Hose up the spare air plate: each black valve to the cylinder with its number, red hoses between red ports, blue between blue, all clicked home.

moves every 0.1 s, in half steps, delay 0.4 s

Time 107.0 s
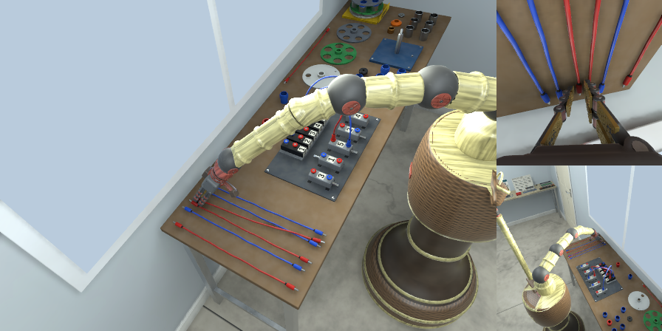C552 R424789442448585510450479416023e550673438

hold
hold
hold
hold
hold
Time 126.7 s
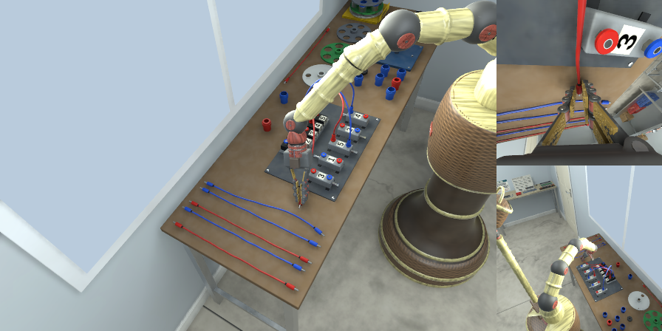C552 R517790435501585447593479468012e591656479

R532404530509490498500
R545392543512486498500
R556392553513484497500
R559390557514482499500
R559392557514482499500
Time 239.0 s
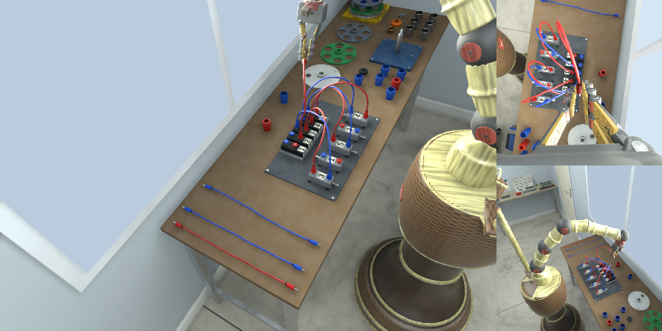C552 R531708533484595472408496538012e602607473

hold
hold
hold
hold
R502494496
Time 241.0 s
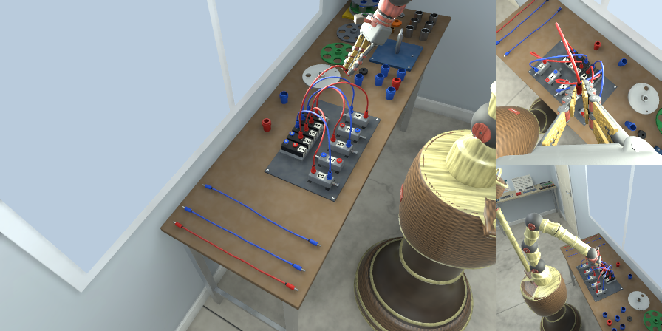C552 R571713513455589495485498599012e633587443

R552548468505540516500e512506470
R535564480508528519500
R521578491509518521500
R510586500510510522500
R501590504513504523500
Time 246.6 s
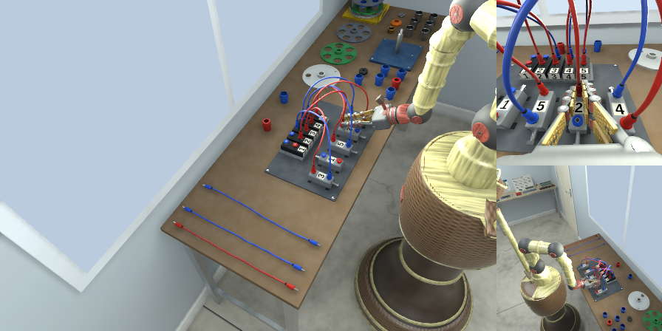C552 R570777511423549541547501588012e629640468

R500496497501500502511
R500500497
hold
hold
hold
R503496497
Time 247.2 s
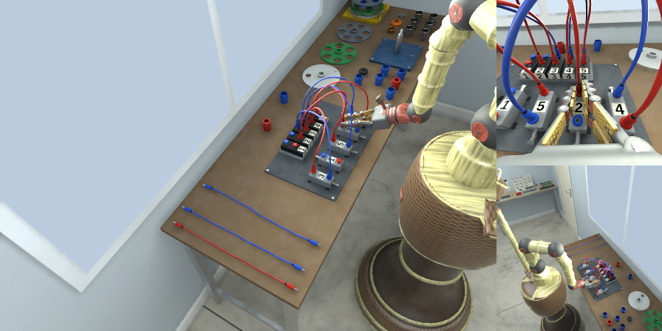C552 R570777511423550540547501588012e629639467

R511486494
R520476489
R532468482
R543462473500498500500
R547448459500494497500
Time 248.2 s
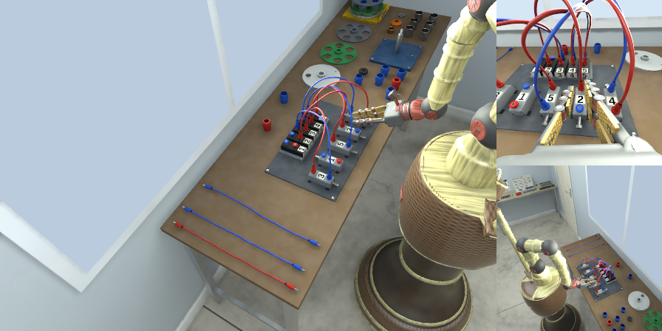C552 R581765502422551537543500590023e638626459

R454428401500454477500
R452428402501454479500
R446432405502450477500
R437438409504448476500
R426448418507446477500
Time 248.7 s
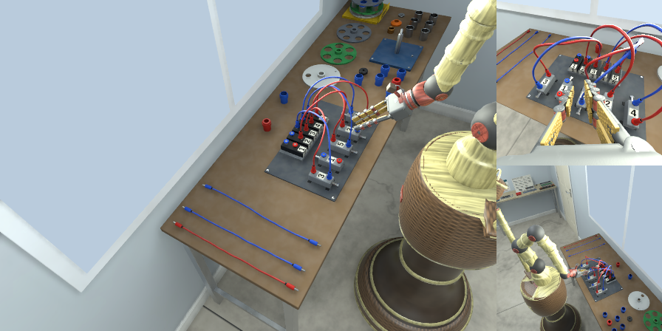C552 R573749480425565512513497599023e637608441

R419456429510444477500
R412466442512444477500e445472518
R410474452515446477500
R408482459518446481500
R406490463520446484500
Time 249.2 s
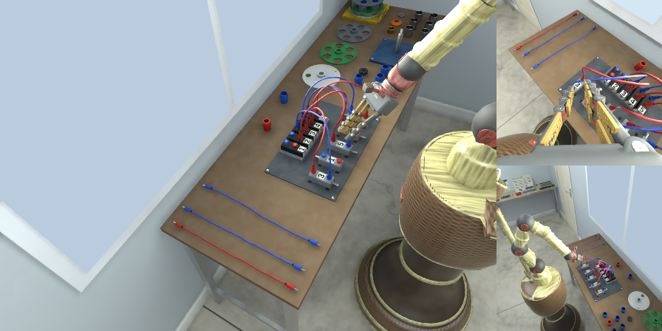C552 R554732455445582484463494593023e635590426

R403490466521446485500
R401490467524446488500
R403492466525448490500
R405494466526448494500
R405494466527448496500
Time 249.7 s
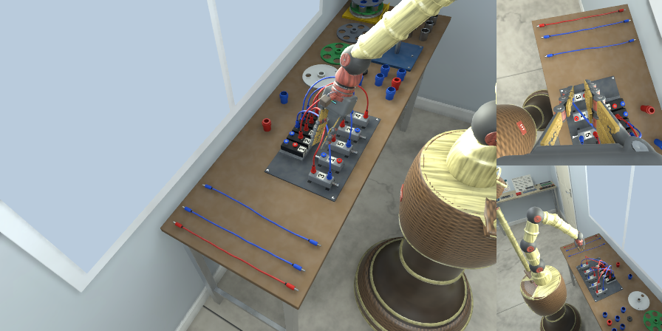C552 R531729446470593478426491567023e620588430

R404494467528448500500
R402500471528448503500
R403508478528448506500
R398518492528448509500
R394526503527448511500
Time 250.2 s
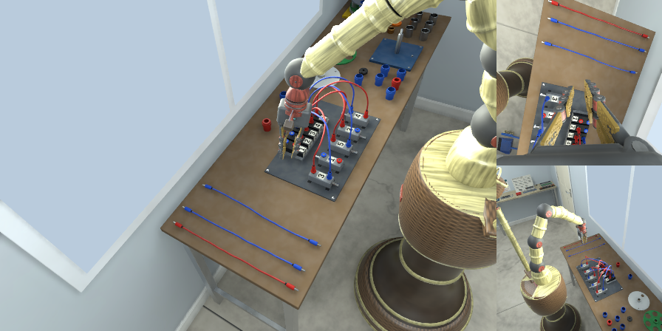C552 R505728437486599492403488522023e598594427

R395540516524450514500
R395550529523452515500
R399558541519456518500
R404560547518460519500
R411564552515462519500
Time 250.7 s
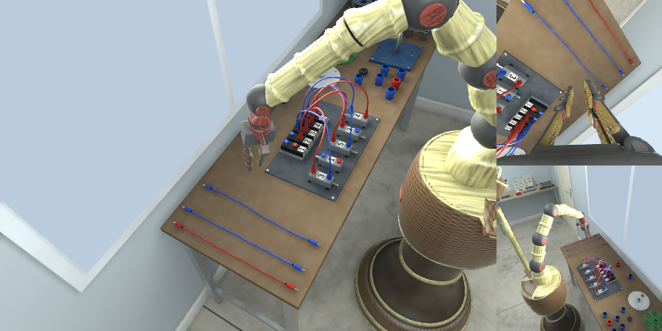C552 R477733434481598510406485471023e579604422

R410564555514462520500
R410566555512462521500
R415566554512464521500
R433568544509472518500
R455568534506480513500
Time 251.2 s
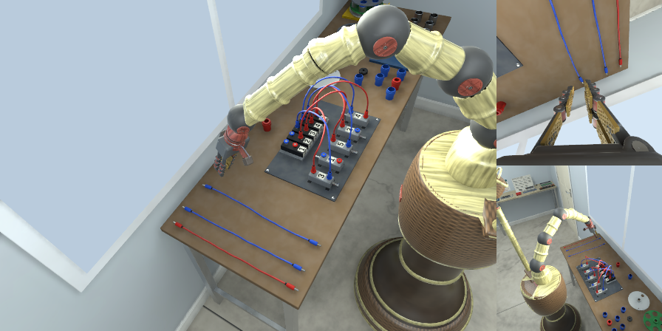C552 R450750445464592515426482435023e561621425

R479558519502490509500
R496544511
R505528506
R507518505500500503500
R504508505
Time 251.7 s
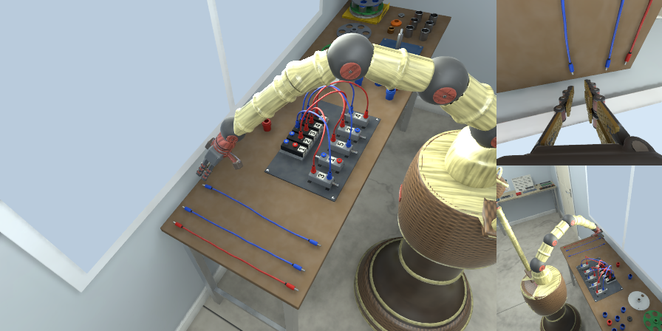C552 R431769455449586511448480417023e549641433

hold
hold
hold
hold
hold
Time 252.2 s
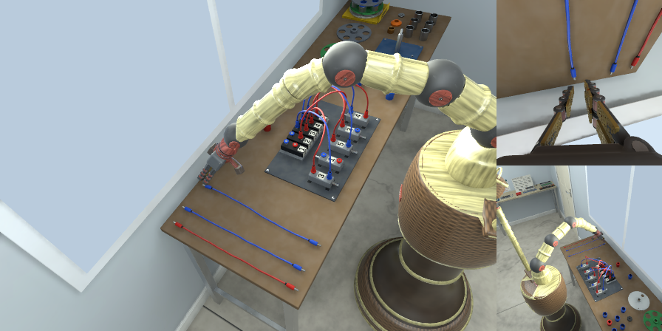C552 R431775456448585511449479417023e546647434

R504496502
R505496503
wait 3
R503508503500498500500
R503524503500496500500
R504542502500494500500
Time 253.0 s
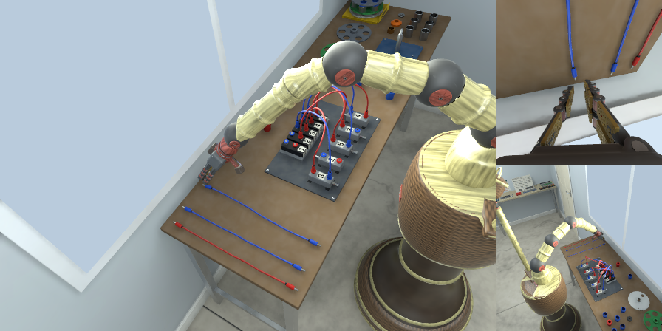C552 R431775456448585511449479417023e546646435

R504550502500492500500
R504546502
R501532502
R504520499
R506512501
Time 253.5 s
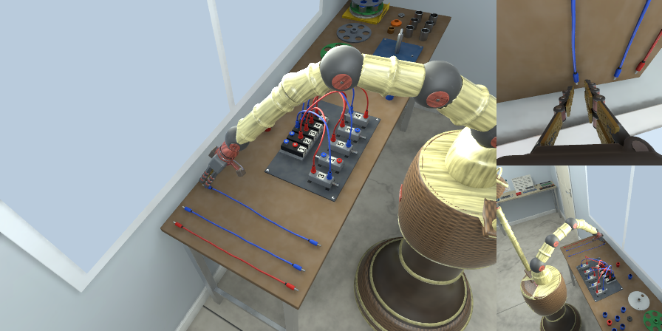C552 R431782456448585509452479415023e545650436

R504504502
hold
hold
hold
hold
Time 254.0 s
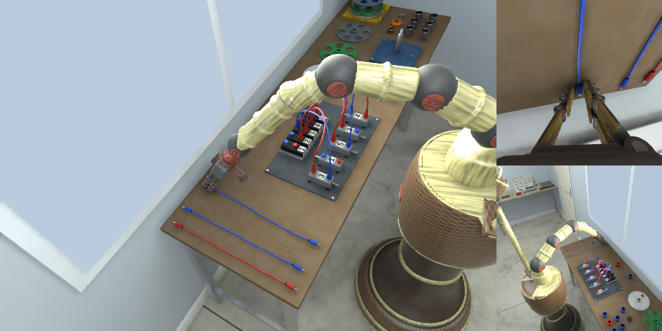C552 R431789456447585508453479414023e543656436

R501500502500500500477
hold
hold
hold
hold
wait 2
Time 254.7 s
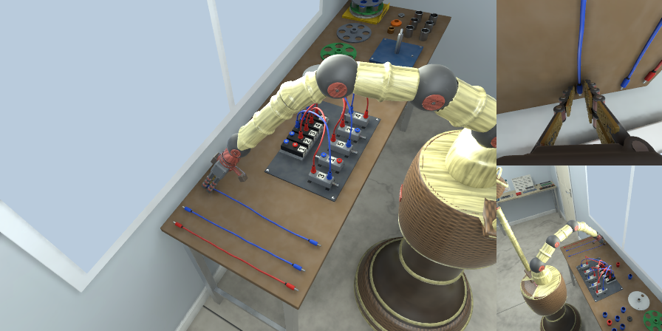C552 R431790457448585508453479414023e543657436

hold
hold
hold
hold
hold
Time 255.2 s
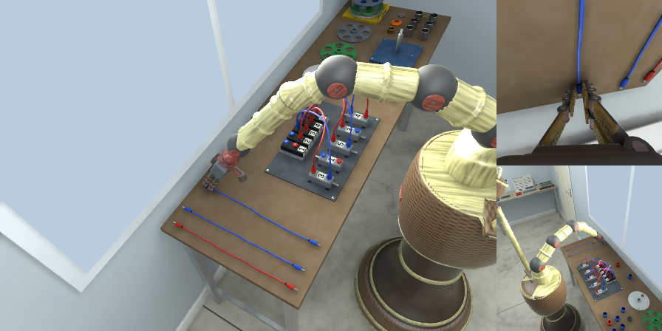C552 R431790456448585508453479414013e542657436

R505494503
R505486503
R505470503500498500500
R505450503
R515430509497492493500
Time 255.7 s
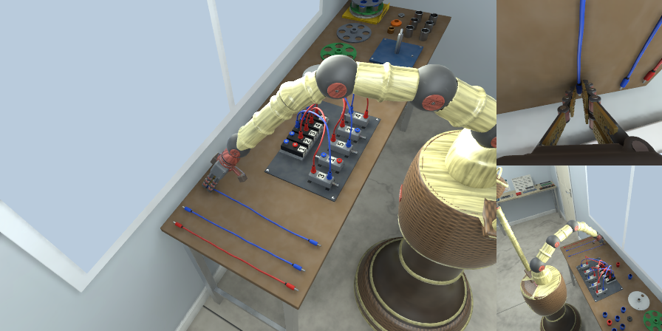C552 R431790456448585508453479414012e543657436

R531412519495480484500
R545400530491470473500
R559398537491460464500
R565402540493456457500
R570410539495454455500
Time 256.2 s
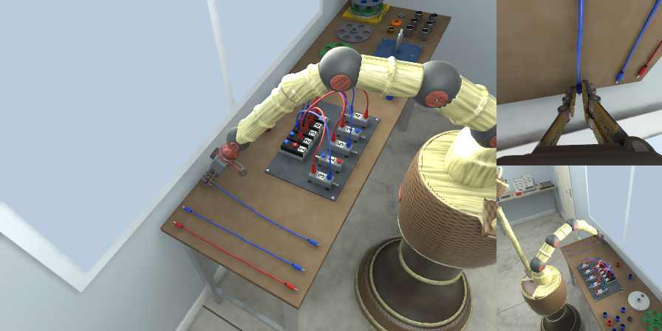C552 R433781457449586507455480413012e545650437

R576426536499456454500
R580446533502456455500
R587470528505456455500
R590490525509456454500
R589504524513456456500
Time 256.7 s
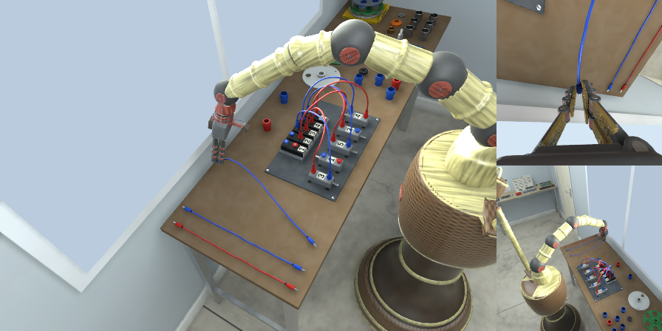C552 R447757466479597488481484403012e552640446

R587512525516456456500
R584514530519456456500
R577510538522458457500
R569502544526458459500
R567494551528458462500
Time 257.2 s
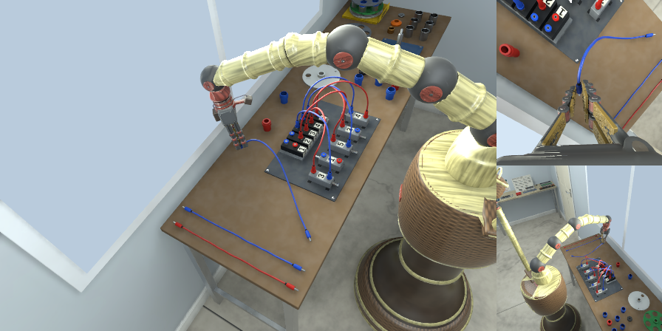C552 R468750473522597494515490402012e548645447

R568496556529460463500
R572504560531464465500
R572520560530472470500
R562530555525482477500
R553538547519490482500
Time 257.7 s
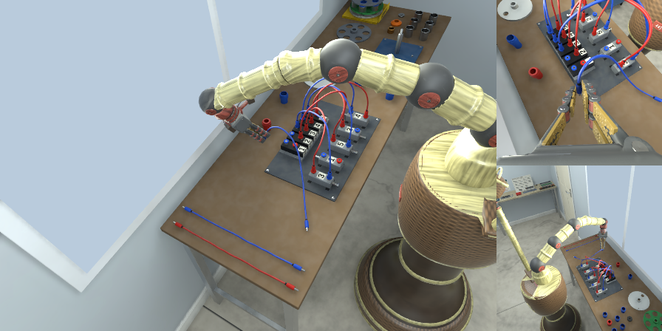C552 R487752483552582526549496413012e545650442

R547542539514494486500
R540538534510498490500
R533530528507500492500
R526522520506500495500
R520514515505498496500
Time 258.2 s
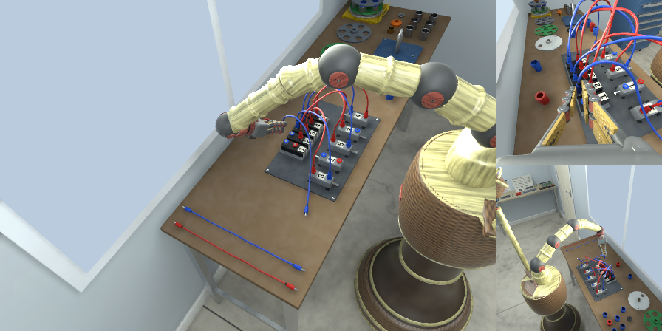C552 R505759498561557555567500425012e544655441

R512506508
hold
hold
R503498500
hold
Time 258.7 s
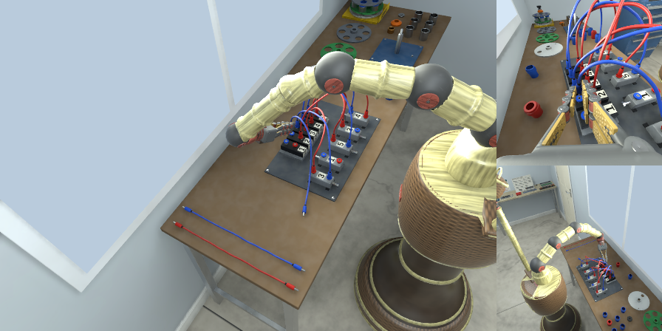C552 R511766503564551558567500426012e543659443

hold
hold
hold
R503502500502500499500
R500508500
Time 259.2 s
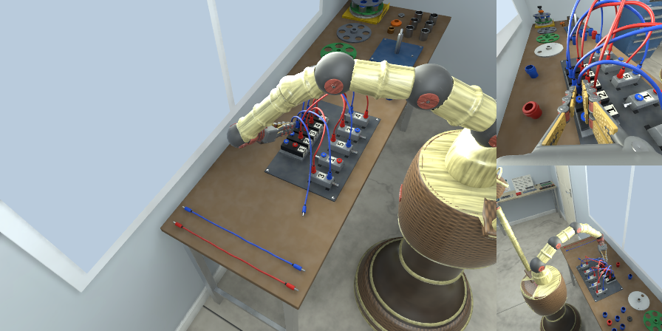C552 R511767503564550558567500426012e543660443

R499512498500500497500
R499512498
R501510502
R507508505
R508506507
R507506505
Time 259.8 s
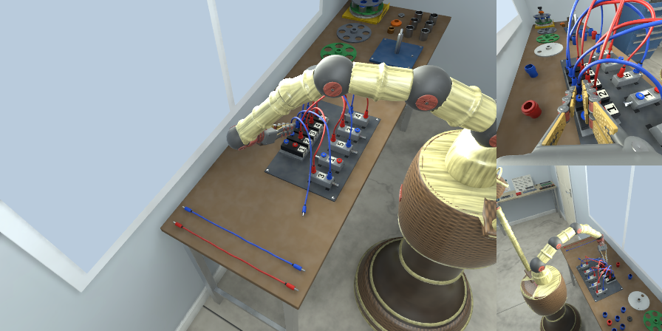C552 R511769503565549558567500426012e542663443

R504510502
R503512500
R503512500
R506516501497500503500
R507526499495500504500
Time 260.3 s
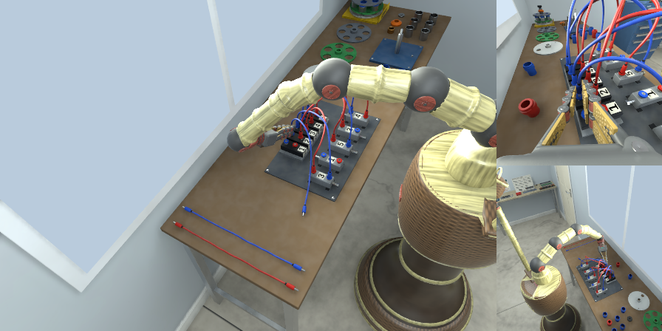C552 R511772504565549558567499426012e541665444

R510532500493500503500
R510536500
R512536498491500502500
R512534498
R510530500
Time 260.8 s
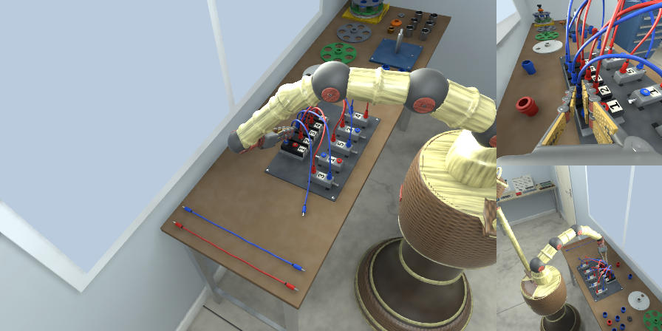C552 R511774504565549559567500426012e541667444

R507514499495502504500
R503496500498502501500
R503492500498500501500
hold
hold
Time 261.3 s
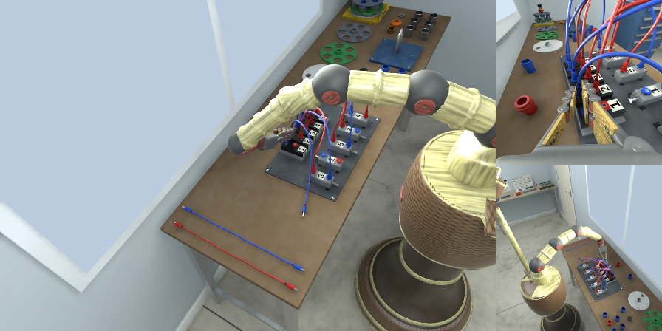C552 R511775504565548559567499426012e540670444

R503496500500500503511
R503498500
R503500500
hold
hold
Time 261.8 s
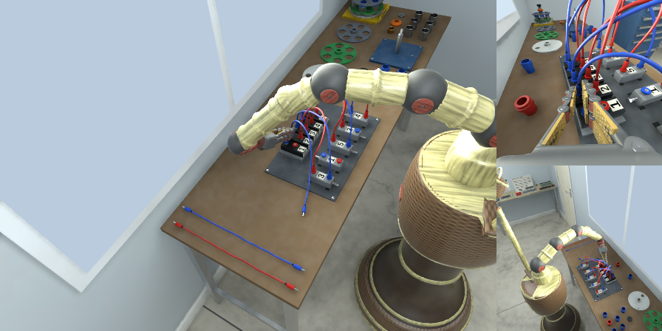C552 R511775504565548558567499426012e541668444

R502498499
R498488494
R491476489
R481468479
R470466470
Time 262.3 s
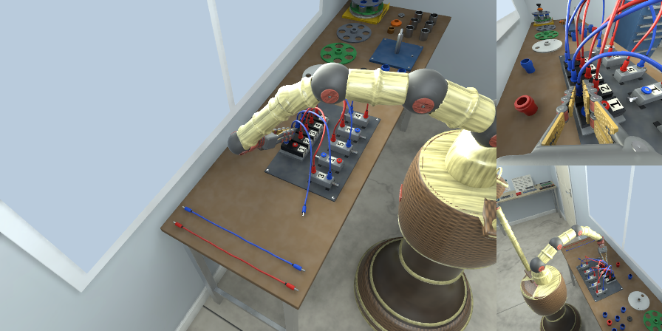C552 R511776504565549558567500426019e540668444

R464458452495498504500
R466454435488494510500
R484460420477488519500
R509474413465486526500
R525482410457484530500
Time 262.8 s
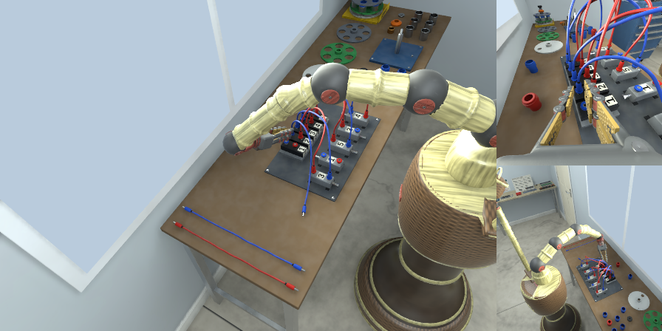C552 R507770499565549558567500426023e540666441

R528486411453484531500
R526490412450484527500
R526492412449484526500
R528492413448484524500
R528492413446486523500
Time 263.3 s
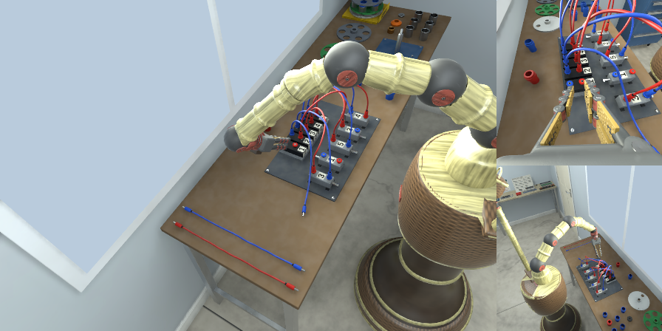C552 R504762476545575549577496436023e553635430

R528492413445486521500
R528492413443486518500
R529494415441486517500
R526496415443488515500
R524502424443488512500
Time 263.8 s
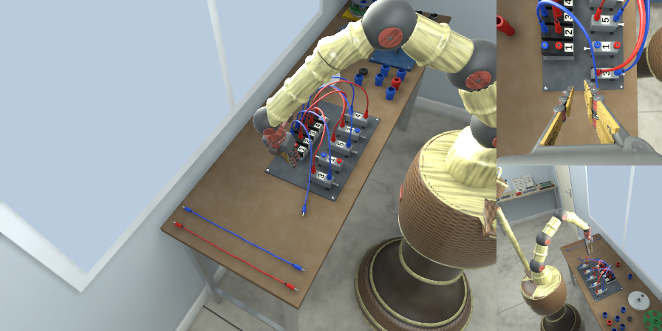C552 R510761454522596518586490450023e567618430

R521510437442488511500
R511528466449492507500
R505548491463494505500
R503552503478496502500
R503544503491500502500
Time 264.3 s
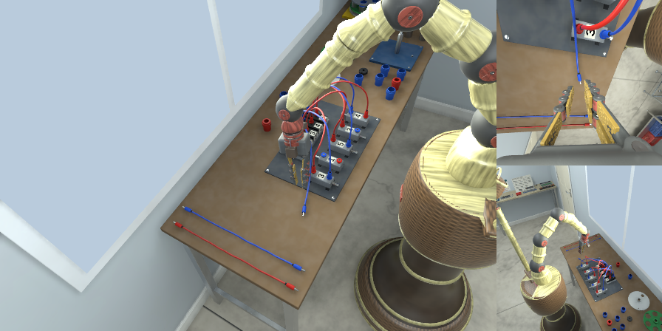C552 R517760431508596472593483468023e575612434

R503528500
R507518499
R503508500
hold
R501498502
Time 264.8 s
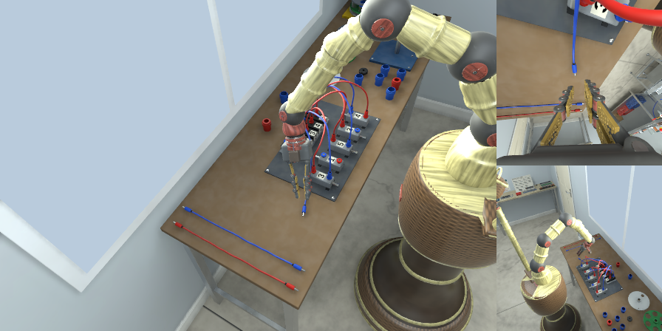C552 R517771427507585447595479478023e568624444

hold
hold
R504510502
R506526501
R507546499
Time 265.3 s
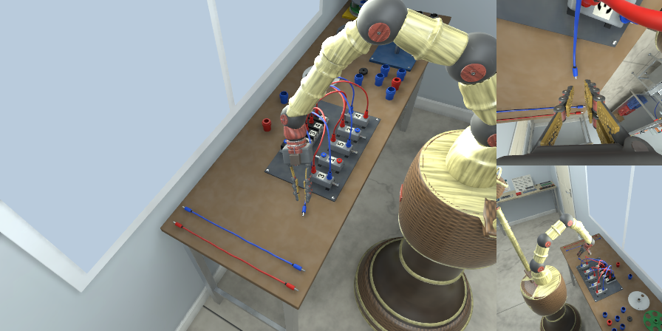C552 R518774427506585447595479477023e566626445

R504554499
R506550501
R506536501
R504522502
R503514500
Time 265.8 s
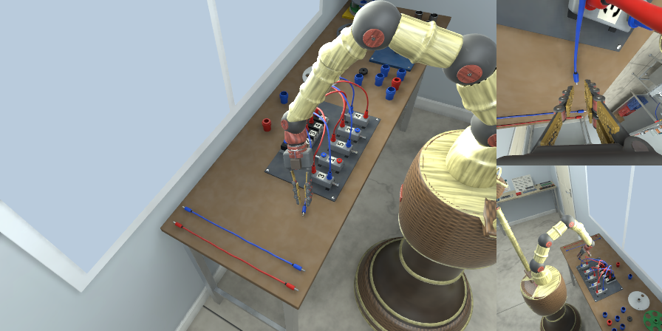C552 R518782426506585447595479478023e564630445

hold
R503502500
hold
hold
hold
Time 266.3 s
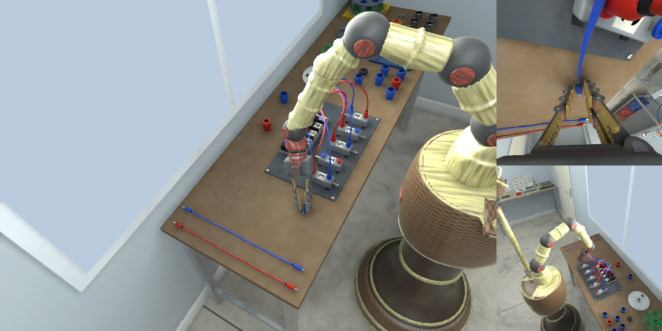C552 R518789426506585447595479478023e560637447

R503502500500500500490
R503502500500500500490
R504502499500500500490
hold
R503502500500500500490
R498502501500500500483
R497502503
hold
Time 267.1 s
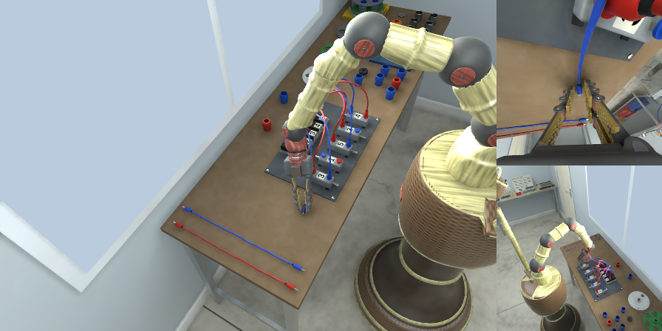C552 R519789426506585447595479478019e560637447

hold
R497502503501500504500
hold
hold
R497496503
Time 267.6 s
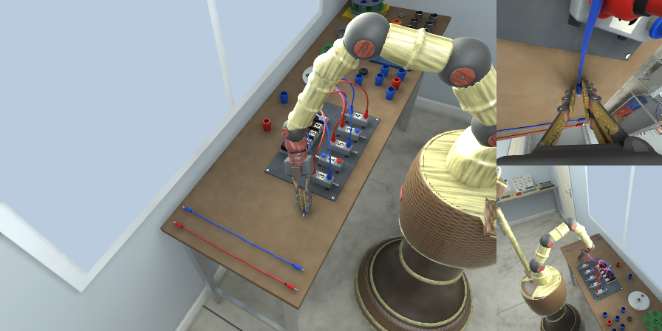C552 R519789426507584447595478478013e559638447

R497488503
R503474500
R507456502
R511434507503498500500
R516416513504496499500
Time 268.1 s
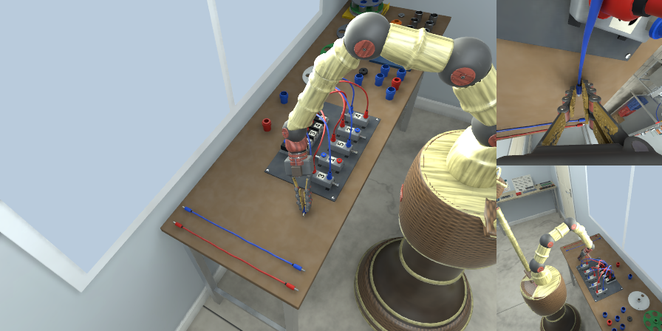C552 R519789426506585447595479477012e560637447

R520400522507496499500
R529388533509494498500
R536382538512492498500
R537382539512492498500
R537384539512492498500
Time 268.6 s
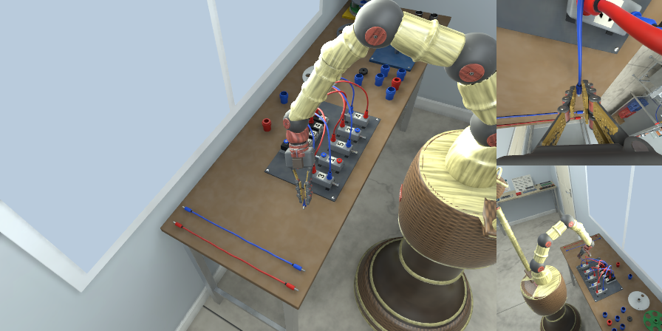C552 R520777428506586449596480478012e567627445

R537382539513492497500
R538382541514490499500
R541384544516490500500
R549392551520490499500
R555402558524488498500
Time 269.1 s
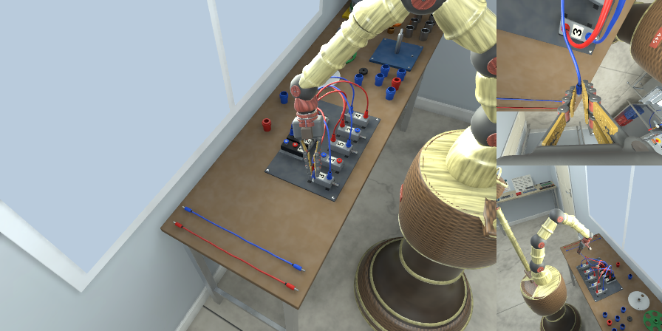C552 R529744438508591459597483482012e592602439

R565426568533484499500
R575454580542482502500
R582488585548482502500
R583516587552482504500
R583540587553482506500
